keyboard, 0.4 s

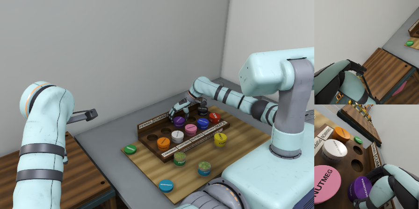R 97 744 1075, 0 100 0, -100 0 -7, 48, tips 12 10 104, 18 72 105, 3 71 105. L -248 426 499, 0 100 0, 60 0 -80, 81, tips 13 10 103, 18 -89 104, 3 -90 105. Base. Camera 810, -1 52 85, 100 2 0

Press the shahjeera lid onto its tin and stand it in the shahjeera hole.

R> r7 z15 thumb 0 -10 0 index 0 8 0 middle 0 8 0
